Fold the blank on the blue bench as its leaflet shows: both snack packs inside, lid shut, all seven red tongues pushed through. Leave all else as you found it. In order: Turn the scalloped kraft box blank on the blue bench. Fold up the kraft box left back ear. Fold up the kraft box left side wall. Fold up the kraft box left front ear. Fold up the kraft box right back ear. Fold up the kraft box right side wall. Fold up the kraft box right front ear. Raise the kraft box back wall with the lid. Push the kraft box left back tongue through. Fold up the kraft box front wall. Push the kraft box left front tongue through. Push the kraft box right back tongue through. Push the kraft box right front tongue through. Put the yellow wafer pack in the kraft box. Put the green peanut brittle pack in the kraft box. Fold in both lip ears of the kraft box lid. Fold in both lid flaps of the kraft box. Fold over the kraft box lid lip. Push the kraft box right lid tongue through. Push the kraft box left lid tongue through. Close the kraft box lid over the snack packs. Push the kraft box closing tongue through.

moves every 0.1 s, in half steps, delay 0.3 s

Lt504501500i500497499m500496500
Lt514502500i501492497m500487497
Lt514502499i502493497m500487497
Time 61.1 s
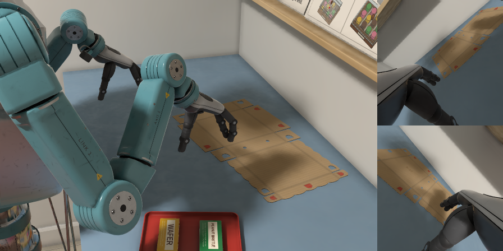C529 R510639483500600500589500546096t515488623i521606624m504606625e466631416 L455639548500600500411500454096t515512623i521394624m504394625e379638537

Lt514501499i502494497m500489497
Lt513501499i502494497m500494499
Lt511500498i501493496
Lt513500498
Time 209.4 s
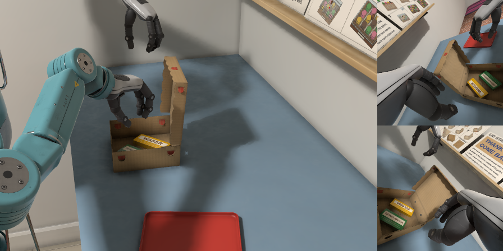C529 R469627486517597516565477572026t515527624i521567625m504567625e434604390 L470609557494599491413499550039t523481625i521427626m504428625e394566617

R475538495475478489500
hold
hold
hold
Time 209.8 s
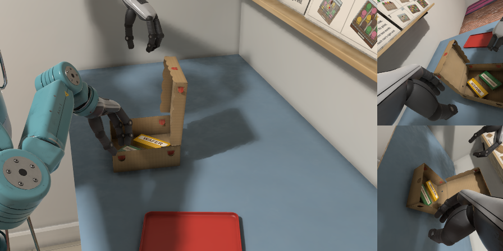C529 R460642482531594488539499592026t515527624i521567625m504567625e435606394 L470609557494599492413499550039t523481625i521427626m504428625e394566616

hold
hold
hold
L500502503
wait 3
R479516503495486478500t500495500i500504500m500505500 L540494487503512497500t492494500i500505500m500505500
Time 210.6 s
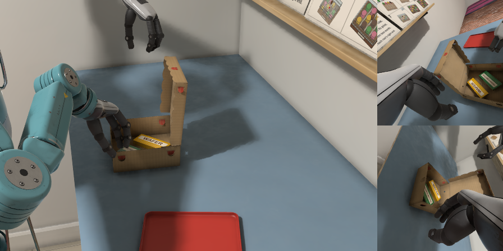C529 R460642482532594487538500592026t515527624i521567625m504567625e435606394 L470609558494599492413499550039t523481625i521427626m504428625e394566617

R458532509491474458500t500490500i500510500m500510500 L580490474505524494500i500506500
R450538510492468451500t500485500i500515500m500515500 L598488468509530492500t494494500i500506500m500505500
R451538508493468449500t500483500i500517500m500517500 L597490469509528492500t498494500i500506500m500505500
R449538507491466448500t500487500i500512500 L589492463506526492500t499494500i500506500m500505500
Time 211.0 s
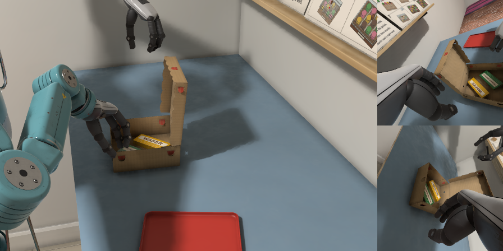C529 R459643483538592487535499594028t515526624i521568626m504568625e434607394 L473608557495600492415500552037t521480625i521428626m504429625e396566615

R451538508490468450500i500507500e457518489 L580500452505522494500t499494500i500506500m500505500
R457536513491470455500 L561512434504512495500t500494500i500506500m500506500
R465530520494476464500 L543524418t500494500i500506500m500505500
R476522532497486479500 L521542413t500494500i500506500m500506500e528512445
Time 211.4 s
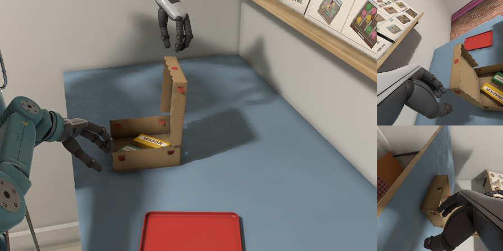C529 R449651485570571495511496599064t515508625i521587626m504587625e423614391 L493606550498600498428500569021t515472625i521436626m504436626e414566600

R487512544499494492500 L500550419t500493500i500507500m500506500e517514465
R493508549 L470536446t500493499i500506499m500506499
R493508549 L445516472t500493499m500505499
R493508549 L432506487t501491497i500507498m500503499
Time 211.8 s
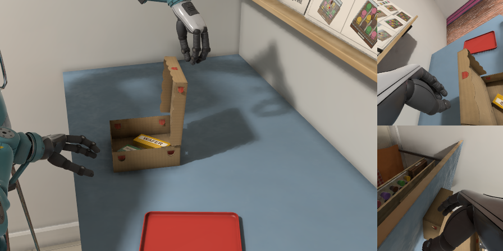C529 R442656489586550506493500600069t515505624i521589626m504589625e417618393 L503611535500600500432500573007t515465625i521444626m504442626e424568584

R494508547 L429508487t502482493i499513495m500505498
R497506529 L424522485t501489496i499509497m500503499
L418536485t501498499i499503498m499500500
R500500500 L422548487m500499500e474516533
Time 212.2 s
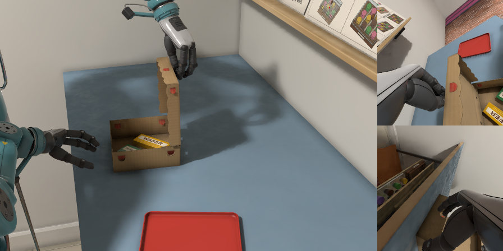C529 R440658500587549506493500600069t515504624i521589626m504589625e417625403 L494616526501600500431501573000t515458624i521448626m504449625e422569589

L432558487t502487495i499511495m500503498e478522523
L445566490t504476489i498517492m501507496e483530514
L457568492t504471485i497521490m501509495
L470566495t505473486i497519490m501508496
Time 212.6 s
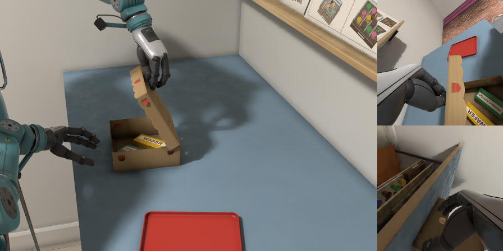C529 R440659503587550506493500600070t515504624i521589626m504589625e416627406 L477623523501600500431501573000t514458624i521449625m504449625e416572597

L481560497
L490536499t505475487i497519490
L496512499
Lt504478489i498517492m500507497
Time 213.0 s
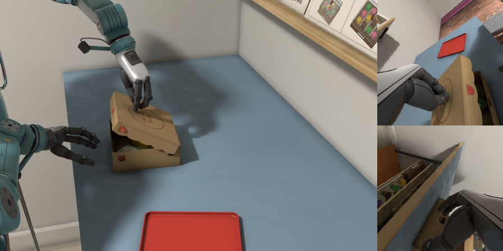C529 R440659503587550506493500600070t515504624i521589626m504589625e416627406 L468637521501600500431501573000t514454622i522451625m505450624e412579599

Lt503486493i499511495m499504498
Lt502494497i500506498m499501500
Lt501502500i500501500m499498501
Lt500503500i498500500
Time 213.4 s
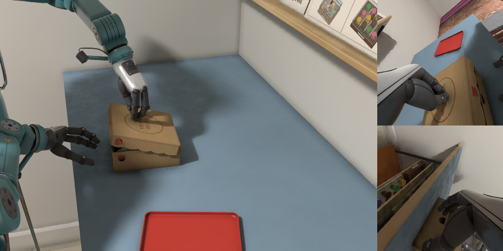C529 R440659503587550506493500600070t515504624i521589626m504589625e416627406 L466642521500600500431500573000t514454622i522450625m505450625e411582599

L501500498
hold
hold
hold
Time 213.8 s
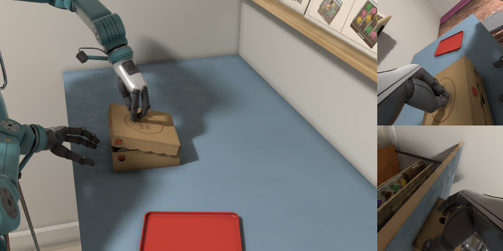C529 R440659503587550506493500600070t515504624i521589626m504589625e416627406 L466642521500600500431500573000t513457623i522450626m504448625e411582599

R504500501 L502506501m500501500
R509500502 L502512501
R512500502 L502516501m500501499
R512500502 L502518501
R510500501 L503518503502500501500
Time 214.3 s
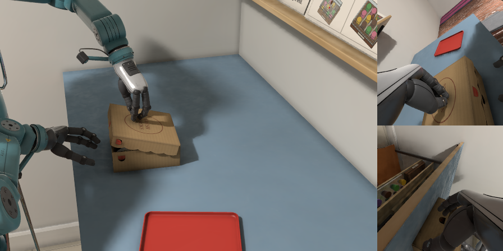C529 R440659504587550506493500600070t515504624i521589626m504589625e417627406 L467642521500600500431500573000t513458623i522450625m503448626e411582599

R510500501 L503516503m501501500
L500514500
L498516499t501498500
L498516499
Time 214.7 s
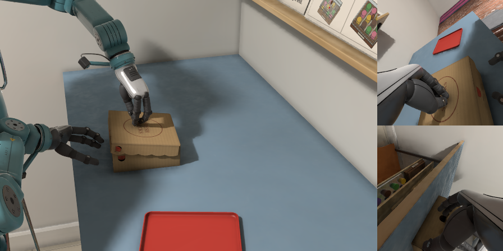C529 R443659504587550506493500600070t515504624i521589626m504589625e418627406 L467646521500600500431500573000t513458623i522450625m503448625e411584598

L498516499
L498512499
L500510500
hold
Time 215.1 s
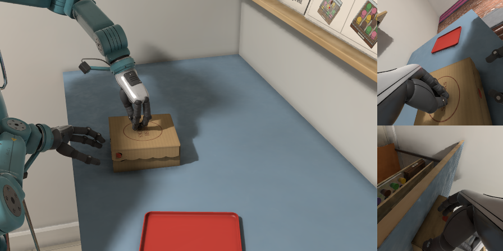C529 R443659504587550506493500600070t515504624i521589626m504589625e418626406 L467649521500600500431500573000t513458623i522450625m504448625e411585598

L499506502
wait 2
R512500502
R520502504e517494504
R520500504499500502500
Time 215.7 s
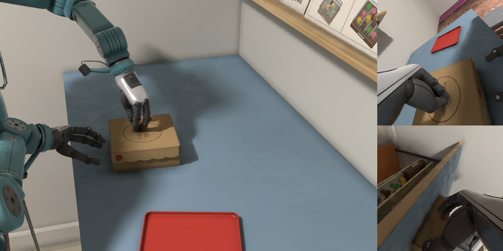C529 R443659504587550506493500600070t515504624i521589626m504589625e418626406 L467650521500600500431500573000t513458623i522450625m504449625e411586597

R513500503
R510498501
R512498502
hold
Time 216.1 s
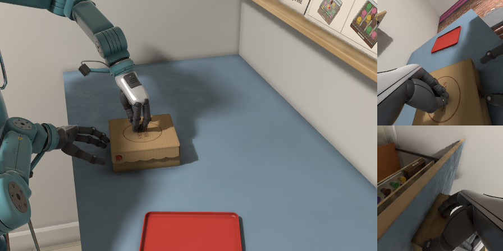C529 R446659505586550506493500600069t515504624i521589626m504589625e421625407 L467650521500600500431500573000t513458623i522450625m504449625e411586597

Rm500501501
hold
Rm499502501
hold
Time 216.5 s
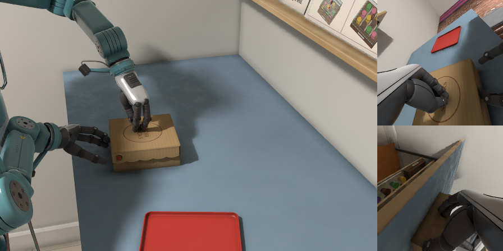C529 R447659505586550507492501600069t515504624i521589626m505588625e422625407 L467650521500600500431500573000t513458623i522450625m504449625e411586597

R500500497501502498500 L499496502t501501500i500498501m500498500
R491498495m498503501 L499476502t501511501i502488502m500488501
R481498492m499501500 L496462517500496500500t501523501i502477501m500483501
R477498491501502498500 L486462548500488500500t501524501i500477500m500482500e472472542
R482496475m501499499 L478468573500482500500i499483498m500487499e455472556
